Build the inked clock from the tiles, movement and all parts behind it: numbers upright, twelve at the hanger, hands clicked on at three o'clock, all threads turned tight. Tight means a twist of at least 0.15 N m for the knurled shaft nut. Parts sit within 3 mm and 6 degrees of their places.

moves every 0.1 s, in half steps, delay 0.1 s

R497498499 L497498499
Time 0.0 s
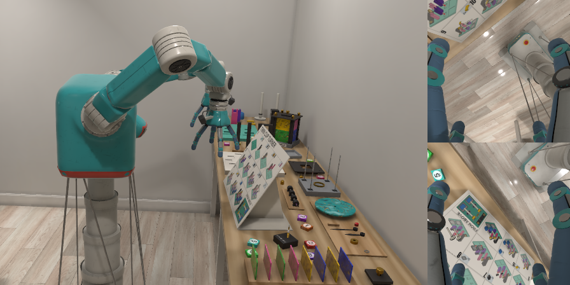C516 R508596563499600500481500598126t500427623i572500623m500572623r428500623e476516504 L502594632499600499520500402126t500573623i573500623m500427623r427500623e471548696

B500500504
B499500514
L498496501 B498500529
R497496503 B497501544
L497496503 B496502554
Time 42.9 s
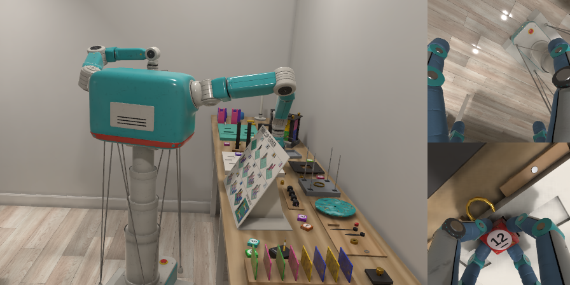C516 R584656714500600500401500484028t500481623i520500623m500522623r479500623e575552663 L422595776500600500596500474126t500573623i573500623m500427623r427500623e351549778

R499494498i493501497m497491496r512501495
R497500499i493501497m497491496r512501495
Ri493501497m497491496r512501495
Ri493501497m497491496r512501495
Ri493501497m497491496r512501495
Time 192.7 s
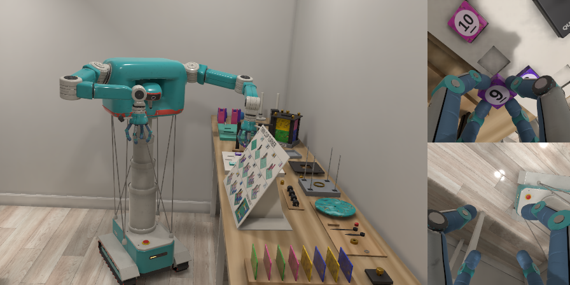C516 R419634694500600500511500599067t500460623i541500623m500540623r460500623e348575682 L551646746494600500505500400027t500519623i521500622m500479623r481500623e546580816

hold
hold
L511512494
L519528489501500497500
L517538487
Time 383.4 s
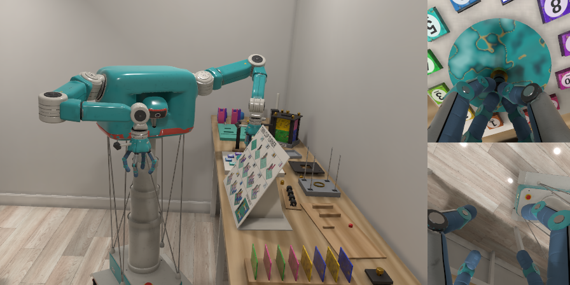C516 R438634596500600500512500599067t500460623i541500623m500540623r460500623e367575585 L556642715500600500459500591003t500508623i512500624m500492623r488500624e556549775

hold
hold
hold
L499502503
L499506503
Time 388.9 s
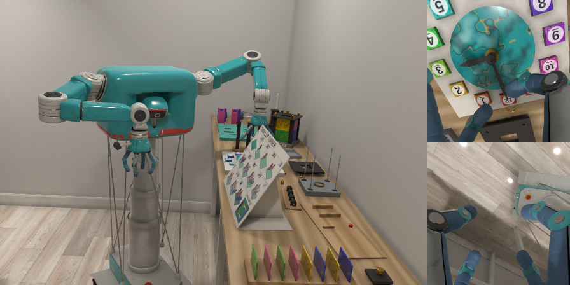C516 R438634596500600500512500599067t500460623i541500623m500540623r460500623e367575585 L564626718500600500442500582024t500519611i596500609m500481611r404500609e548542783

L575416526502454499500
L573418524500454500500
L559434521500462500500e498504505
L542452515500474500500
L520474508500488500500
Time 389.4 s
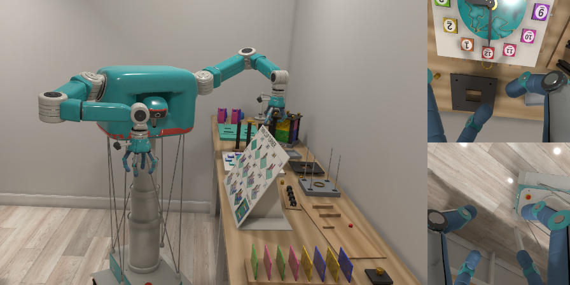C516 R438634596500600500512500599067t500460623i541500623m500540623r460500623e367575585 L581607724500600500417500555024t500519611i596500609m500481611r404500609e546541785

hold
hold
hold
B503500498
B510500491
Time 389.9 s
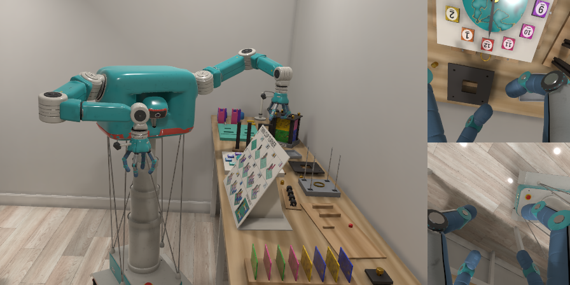C516 R438634596500600500512500599067t500460623i541500623m500540623r460500623e367575585 L584604725500600500414500551024t500519611i596500609m500481611r404500609e546541785

B521500480
L504500492 B532499469
B542499459
R499500498 B551498450
B558496445
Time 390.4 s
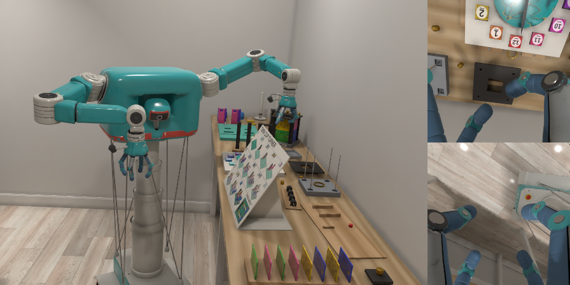C516 R436634582500600500521500598067t500460623i541500623m500540623r460500623e363575576 L593604696500600500419500558024t500519611i596500609m500481611r404500609e563541754

R499500496 B562495441
L499498496 B565495442
B566493446
B565493451
B562492459
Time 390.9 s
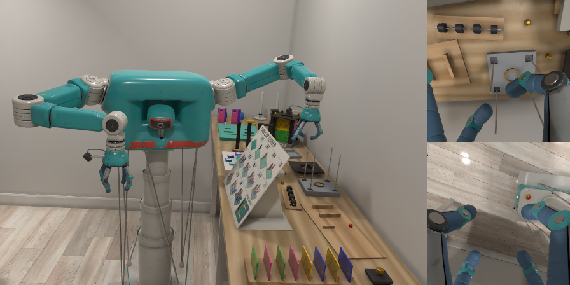C516 R424634555500600500541500591067t500460623i541500623m500540623r460500623e353575567 L602604634500600500433500575024t500519611i596500609m500481611r404500609e584541702

B556491469
B548490478
L500496506 B539489487
R501496504 L501496508 B529489496
B517488507
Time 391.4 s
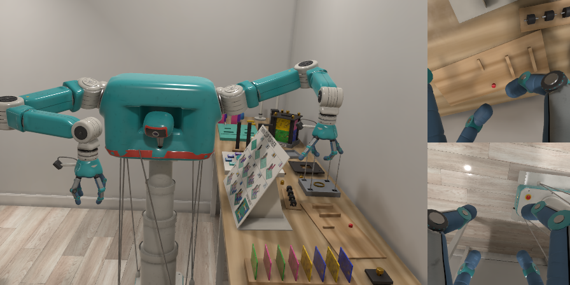C516 R409634532500600501558500581067t500460623i541500623m500540623r460500623e342576557 L599604573500600500449499586024t500519611i596500609m500481611r404500609e596541642

B507487516
hold
hold
hold
hold
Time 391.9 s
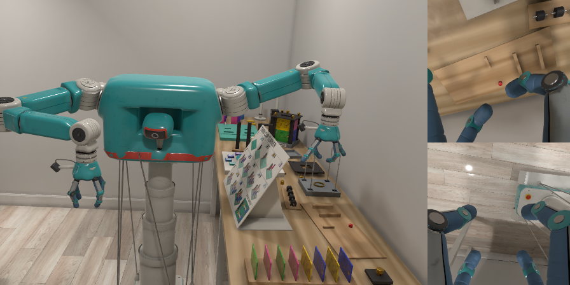C516 R412634528500600500557500582067t500460623i541500623m500540623r460500623e344575552 L601604574500600500448500585024t500519611i596500609m500481611r404500609e595541645

hold
L503500501 B500500500
L515516499500492500500
L528536496500484500500
L549560495500476500500
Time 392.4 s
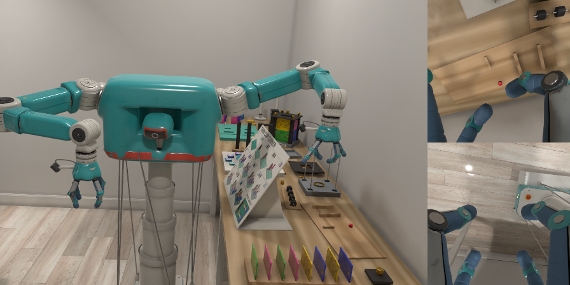C516 R411634528500600500557500582067t500460623i541500623m500540623r460500623e344576552 L602606573500600500446500584024t500519611i596500609m500481611r404500609e596542644

L564578494500468500500
L569586492500464500500
L571588491499464498500
L572588493499464498500
L568584494499466498500
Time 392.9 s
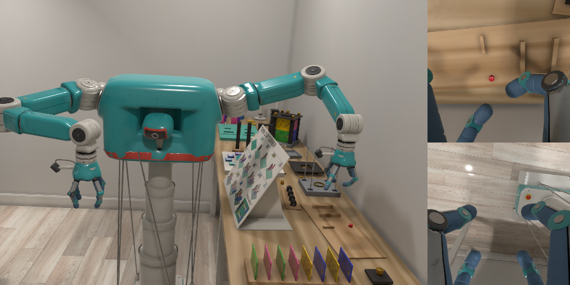C516 R412634528500600500557500582067t500460623i541500623m500540623r460500623e344576552 L620629571500600500422500562024t500519611i596500609m500481611r404500609e599548632

L556566495499474498500
L538546494500482500500
L518522498500490500500
L505506502
L501498502
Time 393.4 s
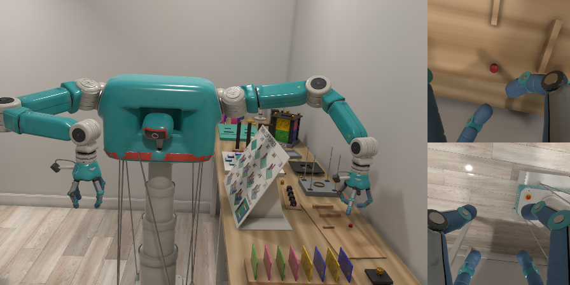C516 R412634528500600500557500582067t500460623i541500623m500540623r460500623e344576552 L631643570500600500412500547024t500519611i596500609m500481611r404500609e601554624

hold
L499502498
L499524496
L500552494498498501500
L499570492
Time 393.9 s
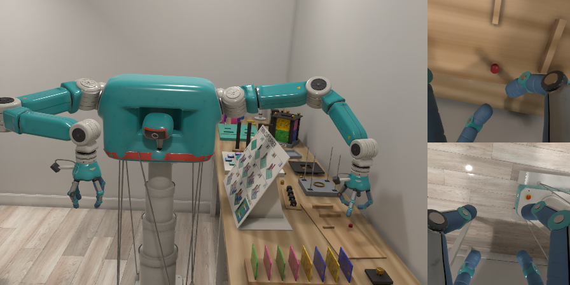C516 R412634528500600500557500582067t500460623i541500623m500540623r460500623e344576552 L631645569500600500412500547024t500519611i596500609m500481611r404500609e601556623

L499576492e499536462
L499560496e499532468
L499536498
L499516503
hold
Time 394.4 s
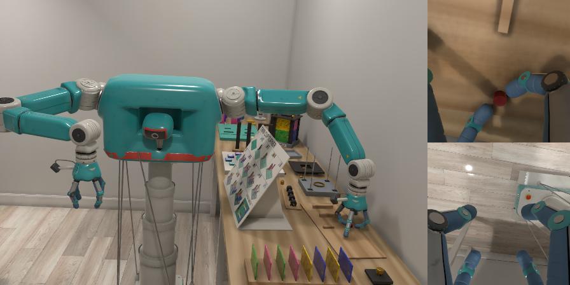C516 R412634528500600500557500582067t500460623i541500623m500540623r460500623e344576552 L631662567500600500411500546024t500519611i596500609m500481611r404500609e601564615

L499500503
hold
Lt500496500m500504500
Lt500495500
L501500504m500504500
Lt500496501m500504501
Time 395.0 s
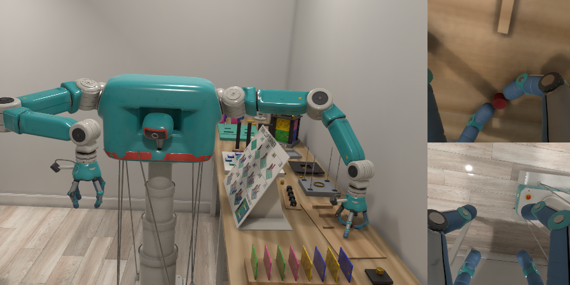C516 R412634528500600500557500582067t500460623i541500623m500540623r460500623e344576552 L631662567500600499411500546016t500514610i596500609m500485610r404500609e601565615

Lt500497501m500504501
Lt500501500m500501500
Lt500499499i499500501m500504498r501500501
L499500503t500496497i496500503m500507495r504500503
L499498503t500495497i494500505r507500505
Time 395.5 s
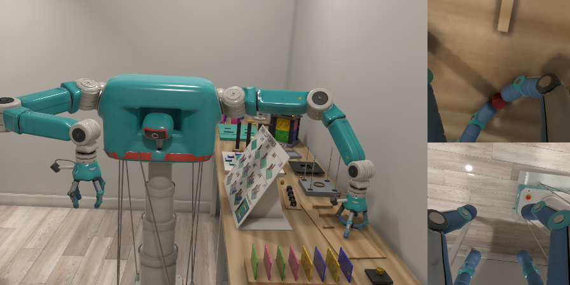C516 R412634528500600500557500582067t500460623i541500623m500540623r460500623e344576552 L631663568500600499411500546011t500512610i595500609m500488610r405500610e601565615

L501490502m500506496r506500505
L501482502i495500504m500506497r505500504
L500470500t500496498i495500504r506500504
L500456500i495500504
L498428501499502498500i494500504r506500504
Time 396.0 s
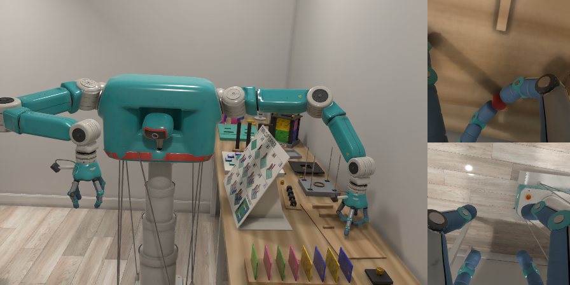C516 R412634528500600500557500582067t500460623i541500623m500540623r460500623e344576552 L631658568500600500411500546010t500511610i589500615m500489610r413500616e601563617

L492402501500506500500t500495497i496500503m500507496r506500503
L479386501500514500500
L465386502500522500500i498500501r504500502
L454388502500526500500i499500500r505500502
L448392502500530500500
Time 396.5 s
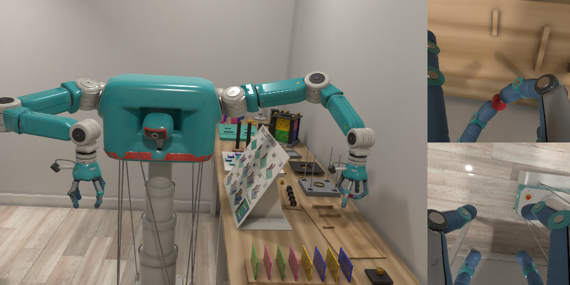C516 R412634528500600500557500582067t500460623i541500623m500540623r460500623e344576552 L626632568500600499418501557009t500511610i583500618m500489610r420500620e600551627

L446392503502532499500i498500501r504500502
L450396503503530501500i496500502
L460416502501524502500
L471442502500518500500
L485468501i497500502
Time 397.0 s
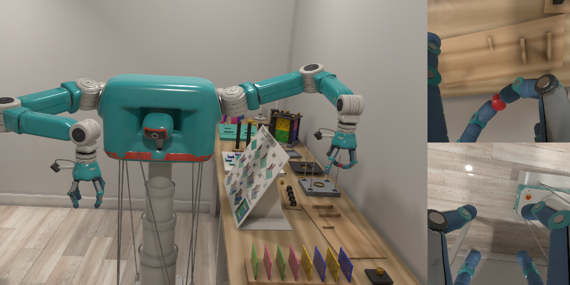C516 R412634528500600500557500582067t500460623i541500623m500540623r460500623e344576552 L612605568501600500436501577009t500511610i580500620m500489610r425500622e597543638

hold
L500498500501500502500
hold
Li501500499
hold
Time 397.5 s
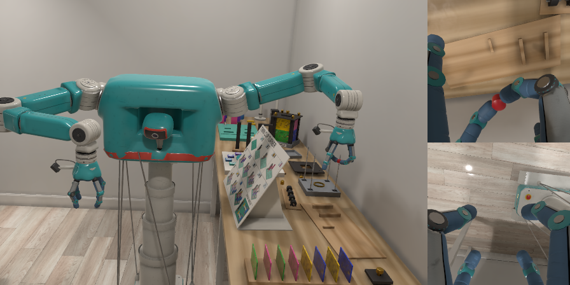C516 R412634528500600500557500582067t500460623i541500623m500540623r460500623e344576552 L612604568500600500437500578009t500511610i577500622m500489610r425500622e597543638

B494500505
Li499500500 B484500514
B473500524
L500494513i497500501 B463500533
R501496504 B453500543
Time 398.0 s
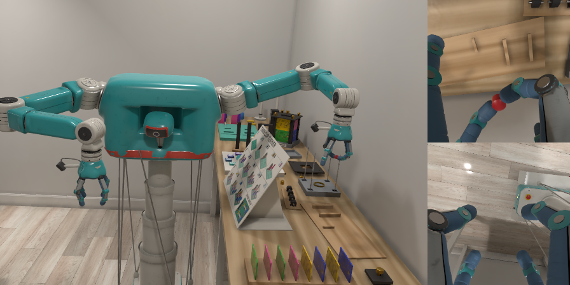C516 R416634536500600500552500585067t500460623i541500623m500540623r460500623e346575557 L613604588500600500433500574009t500511610i577500621m500489610r425500622e595543657

L500498504 B445500552
L500498504 B439501559
L500496506 B436501566
B434501572
R502498499 B435501577
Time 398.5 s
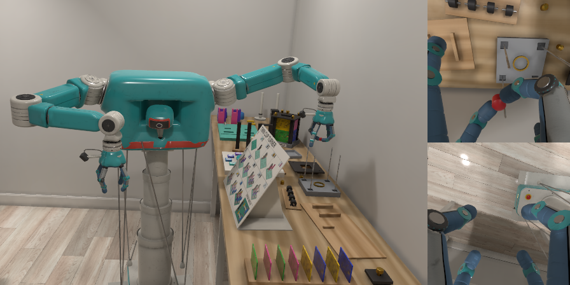C516 R425634564500600500538500593067t500460623i541500623m500540623r460500623e354576572 L612604647500600500422500562009t500511610i575500622m500489610r425500622e582543711

L500498500 B437501579
R500498500 B441501579
B448502573
B457502567
B467502559
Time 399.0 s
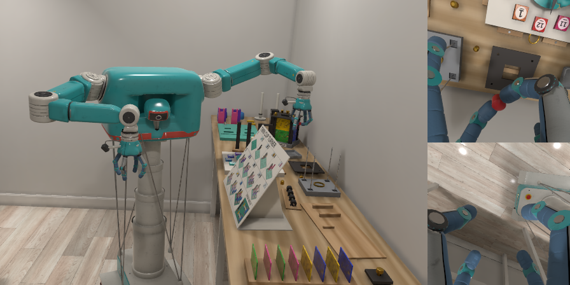C516 R433634590500600500521500598067t500460623i541500623m500540623r460500623e361576586 L603604704500600500412500548009t500511610i575500622m500489610r425500622e563543762

L500500496 B478502549
L500498496 B489503536
R499500498 L502498495
R499500496
L498498494
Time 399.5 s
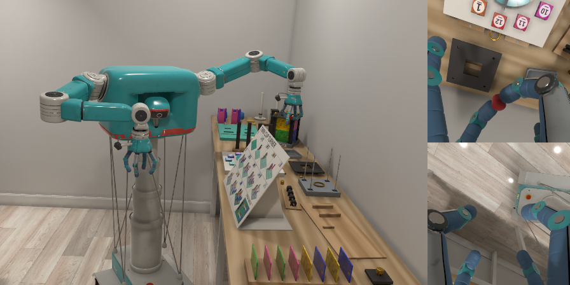C516 R440634595500600500513500599067t500460623i541500623m500540623r460500623e368576586 L599604722500600500409500541009t500511610i575500622m500489610r425500622e554543778

L496496501
hold
hold
hold
hold
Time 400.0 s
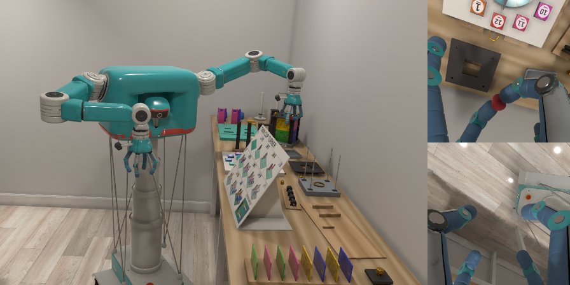C516 R439634596500600500513500599067t500460623i541500623m500540623r460500623e368576586 L599604723500600500409500540009t500511610i575500622m500489610r425500622e554543778

hold
L482510498500506500500 B500500500
L461526493500514500500
L438542493500524500500
L421554488498530501500
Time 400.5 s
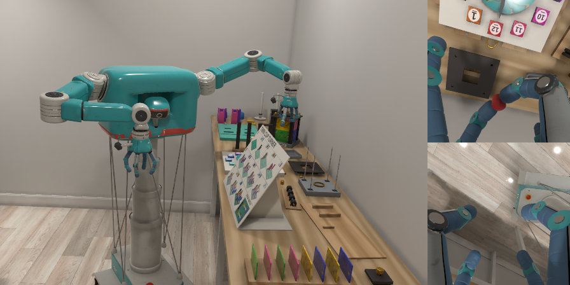C516 R439634596500600500513500599067t500460623i541500623m500540623r460500623e368576586 L591610722500600500413500549009t500511610i575500622m500489610r425500622e552542780

L413562485498534501500
L412564486500536500500
L410564486500536500500
L409564484498534501500
L413566485498532501500
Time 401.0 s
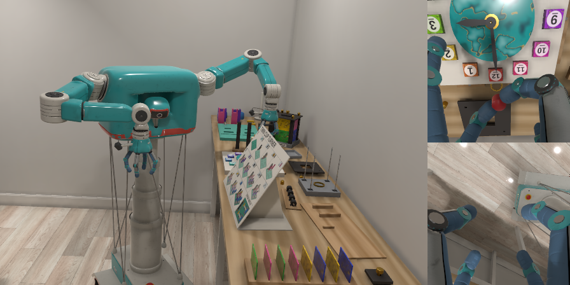C516 R439634596500600500513500599067t500460623i541500623m500540623r460500623e368576586 L568628717501600500433500575009t500511610i575500622m500489610r425500622e553543780

L423568488500530500500
L450562493501520502500
L480548497
L494526500
L498506501
